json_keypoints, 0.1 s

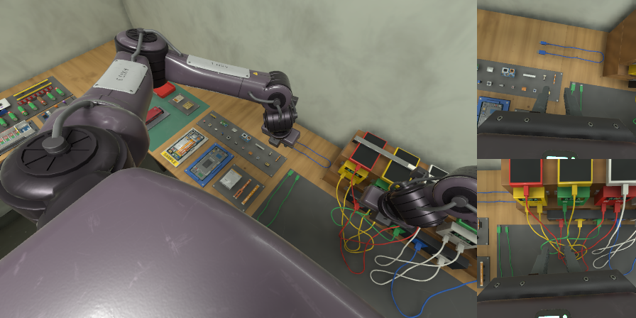R 485 -133 1024, 33 3 -94, 7 -100 -1, 28. L 535 193 1008, 40 2 -92, 6 -100 0, 28. Base. Camera 110 41 1586, 40 33 -85, 63 -78 0
{"right": {"points": [444.6, -136.7, 1137.2, 483.1, -109.4, 1024.3, 486.4, -157.0, 1024.0]}, "left": {"points": [487.3, 190.4, 1117.6, 536.4, 168.7, 1007.6, 533.6, 217.0, 1007.5]}, "base": [0.0, 0.0, 0.000]}

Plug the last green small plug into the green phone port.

{"right": {"points": [458.0, -83.1, 1147.2, 496.4, -57.0, 1034.3, 500.7, -101.6, 1034.3]}, "left": {"points": [451.6, 214.5, 1098.1, 508.0, 192.8, 991.6, 505.2, 241.0, 991.3]}, "base": [0.0, -0.1, 0.000]}
